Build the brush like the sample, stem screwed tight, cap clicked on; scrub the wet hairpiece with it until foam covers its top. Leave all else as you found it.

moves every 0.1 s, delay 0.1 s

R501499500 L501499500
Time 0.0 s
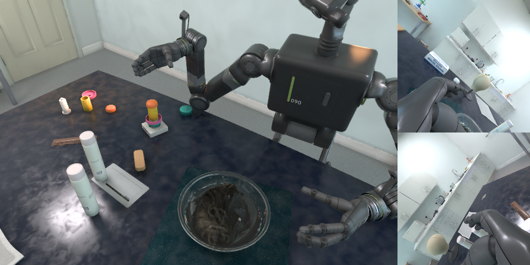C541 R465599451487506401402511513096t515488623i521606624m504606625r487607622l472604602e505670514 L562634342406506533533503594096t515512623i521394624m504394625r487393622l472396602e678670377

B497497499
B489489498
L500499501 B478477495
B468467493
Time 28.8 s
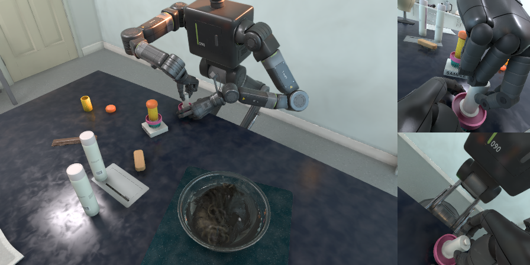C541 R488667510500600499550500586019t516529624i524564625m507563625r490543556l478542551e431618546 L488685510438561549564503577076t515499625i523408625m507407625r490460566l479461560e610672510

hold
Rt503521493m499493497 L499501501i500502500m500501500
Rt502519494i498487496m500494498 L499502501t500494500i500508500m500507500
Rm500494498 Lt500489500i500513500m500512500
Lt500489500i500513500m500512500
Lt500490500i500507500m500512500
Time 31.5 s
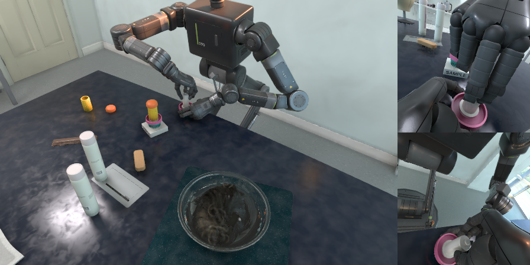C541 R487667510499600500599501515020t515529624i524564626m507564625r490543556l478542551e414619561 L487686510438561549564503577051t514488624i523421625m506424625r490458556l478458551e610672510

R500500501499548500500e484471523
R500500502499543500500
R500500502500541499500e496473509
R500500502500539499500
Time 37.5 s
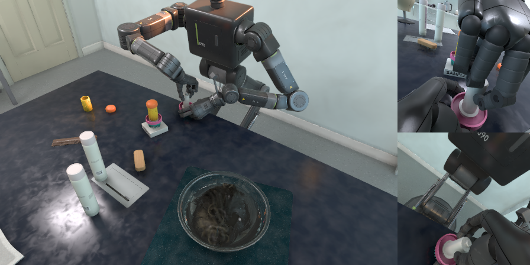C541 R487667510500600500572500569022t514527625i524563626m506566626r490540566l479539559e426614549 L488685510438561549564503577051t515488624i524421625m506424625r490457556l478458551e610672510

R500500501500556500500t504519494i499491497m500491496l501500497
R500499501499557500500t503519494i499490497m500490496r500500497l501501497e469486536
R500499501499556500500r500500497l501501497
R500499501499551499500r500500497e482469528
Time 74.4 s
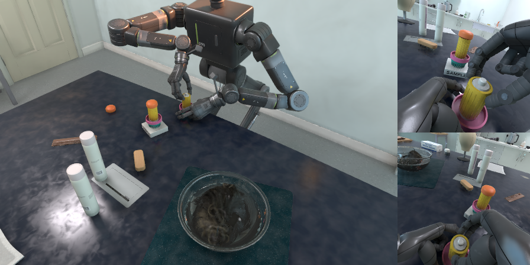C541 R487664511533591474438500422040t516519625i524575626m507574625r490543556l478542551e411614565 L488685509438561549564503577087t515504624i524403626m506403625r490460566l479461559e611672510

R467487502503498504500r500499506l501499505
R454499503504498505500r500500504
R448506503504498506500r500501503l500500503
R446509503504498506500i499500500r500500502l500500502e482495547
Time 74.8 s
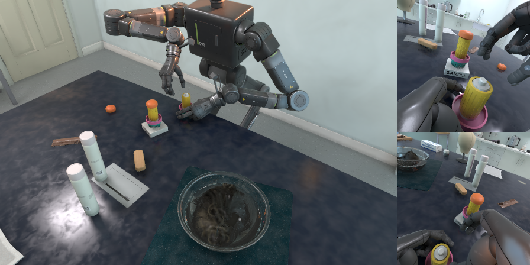C541 R476658512529593478440500420062t515508625i524585626m507585625r490541563l479540557e405608576 L488685509438561549564503577087t515504624i524403626m506403625r490460566l479461559e611672510

R446510503505498506500r500500502
R446510503505498506500
R445511503504498507500l501500501
R445510502504498507500
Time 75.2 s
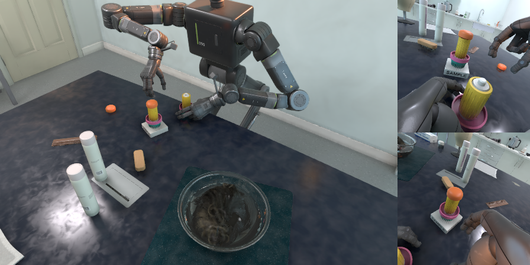C541 R454663513522596485442500418062t515508625i523585626m507585625r490541565l478540558e399607594 L488685509438561549564503577087t515504624i524403626m506403625r490460566l479461559e611672510

R445510502504498507500e496497529
R446510503504498506500r500499501e498496525
R446510503504498507500
R447510503504498507500
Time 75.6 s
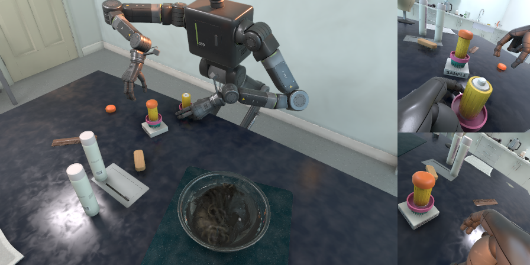C541 R432667514514599491445500417062t515508625i523585626m507585625r490541566l479540559e397606606 L488686510438561549564503577087t515504624i524403626m506403625r490460566l479461559e611672510

R447510502504498507500
R450510502504498506500
R454509502503498506500
R463508502503498505500e500499504
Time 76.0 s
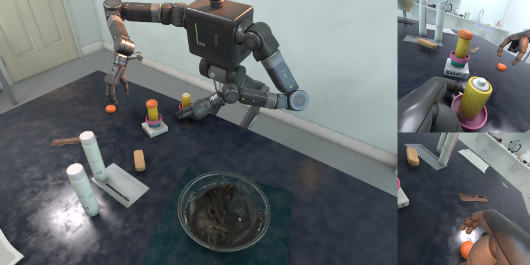C541 R410671515506600497447500415062t515508625i523585626m507585625r490540566l479540559e397607612 L488685510438561549564503577087t515504624i524403626m506403625r490460566l479461559e611672510

R472508502502499504500e500499501
R484508501l500499500
R493510501
R499506500
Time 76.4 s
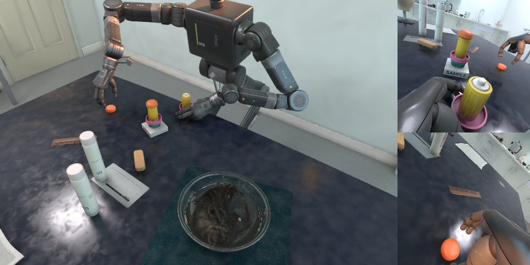C541 R398675516501600500449500414062t515508625i523585626m507585625r490540566l479539559e397607613 L488686510438561549564503577087t515504624i524403626m506403625r490460566l479461559e611672510

hold
hold
hold
R501499500500499500500
R501500500t500502500i500499500m500499500
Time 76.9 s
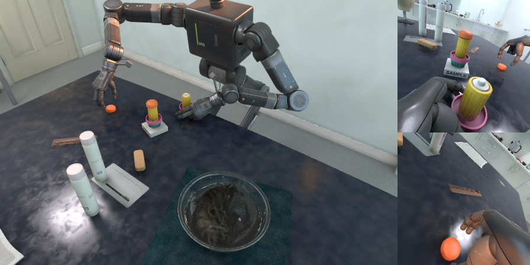C541 R398677516500600500449500414062t515508625i523585626m507585625r490540566l479539559e397608613 L488685510438561549564503577087t515504624i524403626m506403625r490460566l479461559e611672510

R501504500t500505500i500498500m500498500r500500499
R502510501t500502500i500499500m500499500
R502515500t500506500i500497500m500497500
R502517500500499501500t500502500
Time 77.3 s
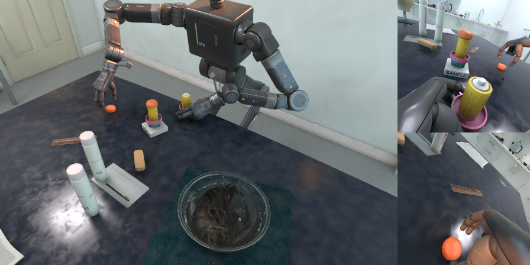C541 R398679516500600500449500414058t515511625i523584626m507583625r490540566l479539559e397609613 L488685510438561549564503577087t515504624i524403626m506403625r490460566l479461559e611672510

R501515500t500507500i500493500m500492500
R501511501t500511500i500488500m500488500
R500506501i500488500m500488500
Rm500497500
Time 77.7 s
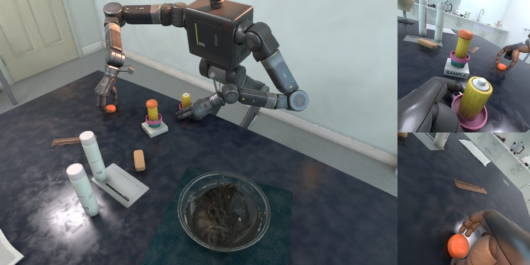C541 R398685516500600500450500413043t515518625i523576626m507576625r490540566l479539559e397612612 L488685510438561549564503577087t515504624i524403626m506403625r490460566l479461559e611672510

Rt501507498i500499499m500499499
Rt502515497i499497499m499496498r500500497l500501498
Rt502520495i499493498m499492497l501500497
Ri499491498r500500497l501501497
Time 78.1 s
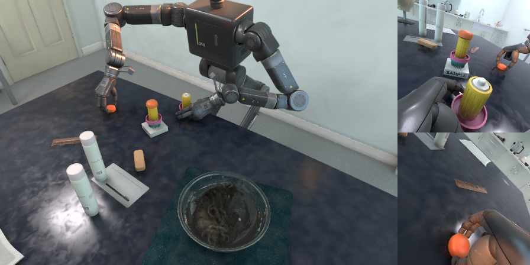C541 R398686516500600500450500413040t515520624i524575626m506574625r490540565l479539559e397612612 L488685510438561549564503577087t515504624i524403626m506403625r490460566l479461559e611672510

Rt501520496i499488498m500489498r500500497l501501498
R501495500r500500497l500500498
R501488500500498500500r500500497l500500498
R507480499500494500500t501520495i499490498m500490497r500500497l500500498e500488504
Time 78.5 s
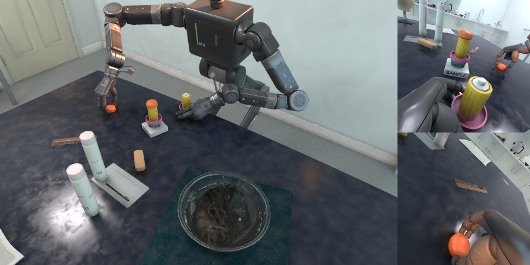C541 R398685516500600500450500413038t515520624i523574625m506573625r490540561l479540555e397612612 L488685510438561549564503577087t515504624i524403626m506403625r490460566l479461559e611672510

R519475499500491500500e500485504
R535475498500489500500r500501498l500501498e501487498
R548479498500487500500e501490494
R555481497500486500500
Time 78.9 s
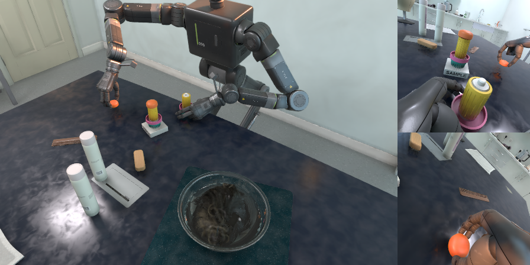C541 R405677516500600500459500409038t515520624i523573625m506573625r490540558l479540553e397608612 L487685510438561549564503577087t515504624i524403626m506403625r490460566l479461559e611672510

R558483497501485500500r499501499l500501499
R559481496500485500500
R559482497500485499500
R559483497500486499500r500502499e503489475
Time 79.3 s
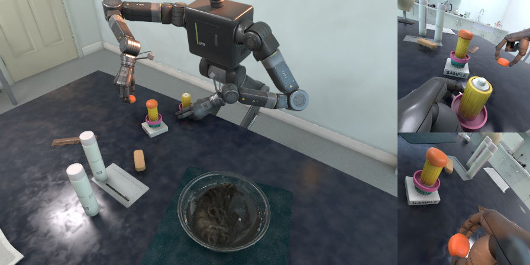C541 R427670514499600500478500402038t515520624i523573625m506573625r490541557l478541552e397605607 L488685510438561549564503577087t515504624i524403626m506403625r490460566l479461559e611672510

R558482497500486500500e506486469
R558483497500486500500e508486466
R557482497500486500500
R558483497501486499500
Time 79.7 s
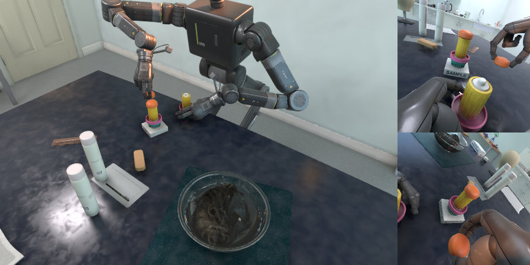C541 R450664513499600500497500400038t515520624i523573625m506573625r490543556l478542551e399600596 L488685510438561549564503577087t515504624i524403626m506403625r490460566l479461559e611672510

R559482497500486499500
R557483497500486499500e518485461
R554484498500487500500
R545488498500488500500
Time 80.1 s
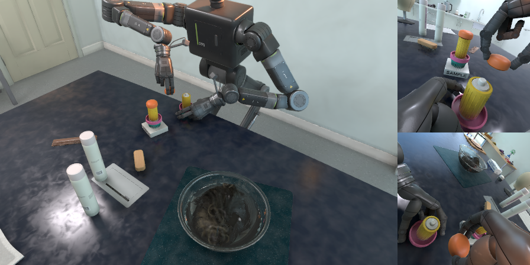C541 R473657512500600500516500401038t515520624i523573625m506573625r490543556l478542551e405595581 L488685509438561549564503577087t515504624i524403626m506403625r490460566l479461559e611672510

R535494499500490500500
R522501499500492499500
R510508501500495499500
R502509501500497499500
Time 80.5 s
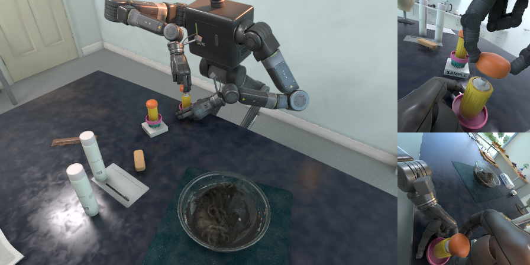C541 R487655511499600500530501405038t515520624i523573625m506573625r490543556l478542551e411592570 L488685509438561549564503577087t515504624i524403626m506403625r490460566l479461559e611672510

hold
hold
hold
R500500501t502524494i499488497m500489496
R500502501t502528492i499486497m500487495
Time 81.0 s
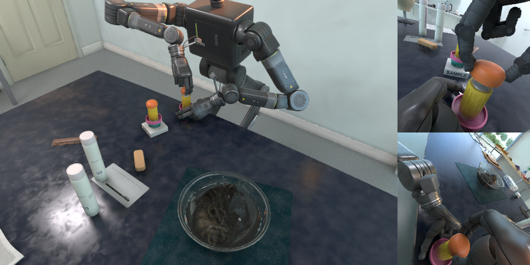C541 R488657511500600501533500406038t515520624i523573625m506573625r490543556l478542551e410594570 L488685509438561549564503577087t515504624i524403626m506403625r490460566l479461559e611672510

R500504501t503529492
R500505501499500500500i498486497
R499505500
R499506500
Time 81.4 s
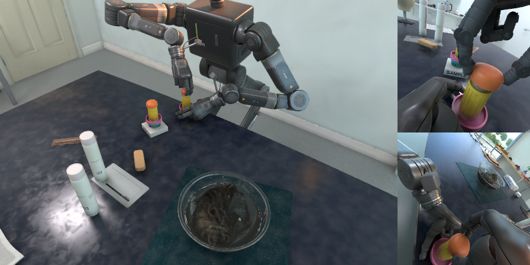C541 R488659511500600500533500406038t515520624i524573625m507572625r490543556l478542551e410596569 L488685509438561549564503577087t515504624i524403626m506403625r490460566l479461559e611672510

R500506501
hold
R500499501
hold
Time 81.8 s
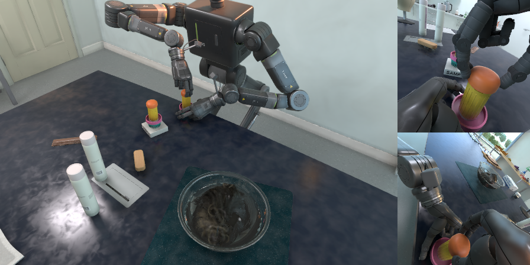C541 R488660510500600499533499406038t515520624i523573625m507572625r490543556l478542551e410597569 L488685509438561549564503577087t515504624i524403626m506403625r490460566l479461559e611672510

hold
hold
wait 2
R500500501t504534489i498484496m499485495
R500501501t505543483i498479494m499480493
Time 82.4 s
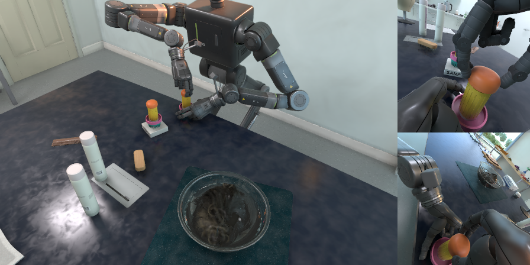C541 R488660510500600500533500406038t515520624i523573625m507572625r490543556l478542551e410597569 L488685509438561549564503577087t515504624i524403626m506403625r490460566l479461559e611672510

R500502501t505544482i498478494m499480492
R500503501t505545481i498476493m499478492
R500505501
R500506501
R500507501
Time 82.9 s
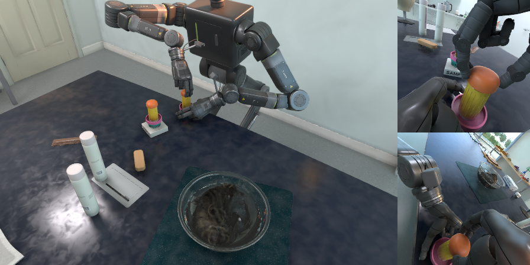C541 R488661510500600499533499406037t514521624i524573625m505572625r490543556l478542551e410597569 L488685510438561549564503577087t515504624i524403626m506403625r490460566l479461559e611672510

R500508501
R500509501
R500510501
hold
hold
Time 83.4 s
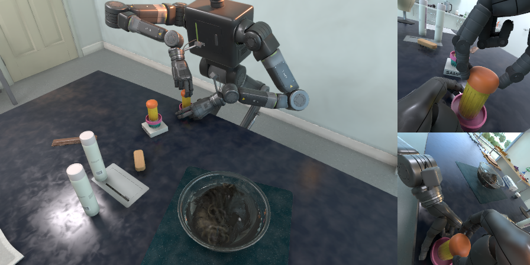C541 R488661510500600499533499406037t514521624i524573625m505572625r490543556l478542551e410598569 L488685510438561549564503577087t515504624i524403626m506403625r490460566l479461559e611672510

R500508501 L501499500t500497500i500502500m500503500
R500506501 L502498500t500491500i500508500m500509500
Lt500488500i500511500m500512500
R500506501 Lt500488500i500511500m500512500
Lt500488500i500511500m500512500
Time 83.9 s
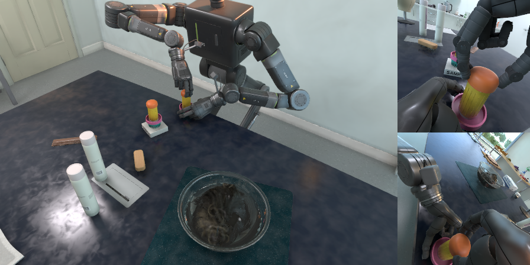C541 R488661510500600499533499405037t514521624i524573625m505572625r490543556l478542551e410598569 L488685510438561549564503577067t515494624i524412626m506413625r490460566l479461559e611671510

Lt500489500i500511500m500512500
R500505501501502501500 Lt500502500i500507500m500512500
R500504501501504500500 Lt501493500i500503500m500501500
R500503500500510500500 Lt502474496i499511498m500507497r500499498l500500498
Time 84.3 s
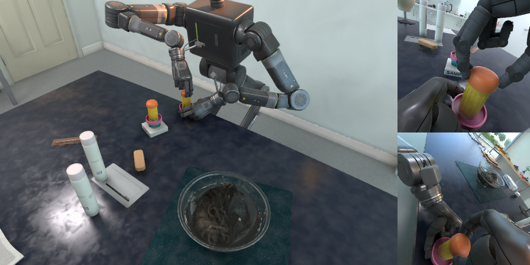C541 R488661510500600500531500405037t514521624i524573625m505572625r490543556l478542551e410598569 L488685510438561549564503577055t514491625i524419626m506424626r490460566l479461559e611671510

R499502501500515500500 Lt504456488i498519496m499514494r500500497l500500497
R499502501500519500500 Lt505455486i498522495m499518493
R499502501500520500500 Lt507456485i498527494m499523492r500500497l501499497
R499502501500520500500e512497485 L500498499500499500500r500500497
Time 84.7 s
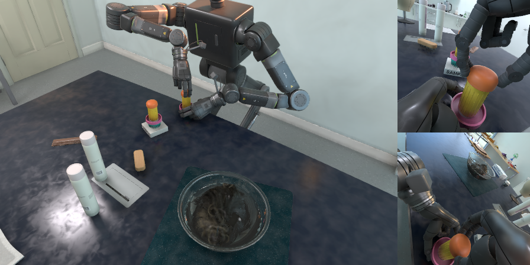C541 R488661510500600499512499401036t509521624i525572625m506573625r490543556l478542551e412599566 L488685510438561549564503577049t512484624i524419625m506423625r490460563l479461557e611671510

R499502501501519500500t513544481m499476490 Ll501499498
R498502501501515501500 Lr500500497l500500498
R498503501501510501500t517544481i496479493
R498503501500507500500 Lr500499497l500500498
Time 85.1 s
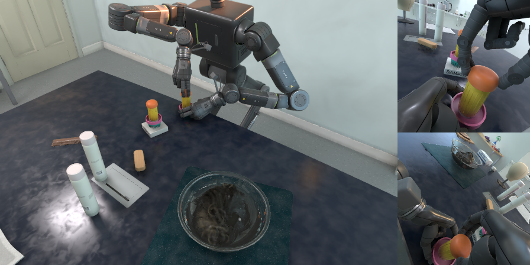C541 R488661510500600499492499400036t506522623i525571625m506573625r490543556l478542551e416598561 L488685510439561550564503576048t512484624i524419625m507423625r491460559l479460554e611671510

R498503502501507500500t519545481
R498502502501507500500
R498502501501507500500 Lt510457485i497527494r499499499l500499499
R498503501500507500500t520545480
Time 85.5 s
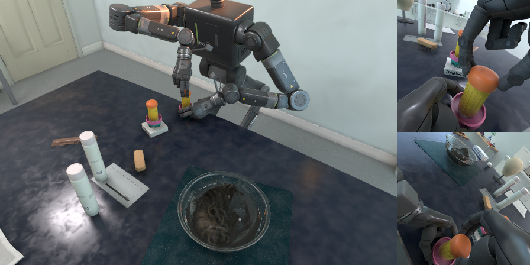C541 R488661510500600499485499401036t507521624i524571625m506573625r490543556l478542551e417598559 L488685510439561550565503576048t512484624i525419625m507423625r491459557l479460552e611671510

R498503501500506500500
R498502502501506500500 Lm499524492r500499499l500499499
R498502502501506500500
R499502502501506501500t520546479i497478493
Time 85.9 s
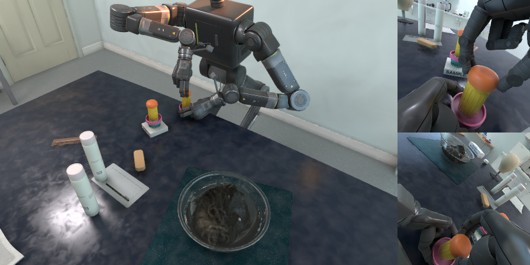C541 R488661510500600499480499402036t508521624i524571625m506573625r490543556l478542551e418598558 L488685510439562550565503576048t512484624i524419625m507422625r490458556l478458551e611671509

R499503501500506500500 Lt511457486m498524492r500499500
R500499501500500500500 L500499501500500500500
R499499501
Rt521546479 Lt512457485
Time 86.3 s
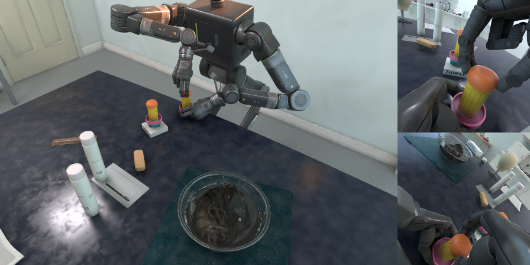C541 R489661510499600499480499402036t510521624i525571625m506573625r490543556l478542551e419598557 L488685510440562551566503575048t512484624i524419625m507423625r490457556l478458551e611671509

hold
hold
R499499501500496500500 Lt513457485
R499499501499490500500
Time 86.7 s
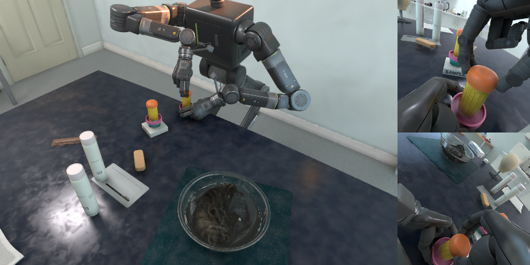C541 R488661510500600500481500402036t512521624i525571625m506572625r490543556l478542551e418598558 L488685510440562551566503575048t512484624i524419625m507423625r490457556l478458551e611670508

R499500501499487500500
R500500501500488499500t514536488i496482495m499482494 Lt510466491i497520496m498518494
R500500501500492499500t503513498i499493499m500494499 Lt503488499i499507500m499506499
R500500501500496500500t496499500i501499500m501501500 Lt500501500i500499500m500499500
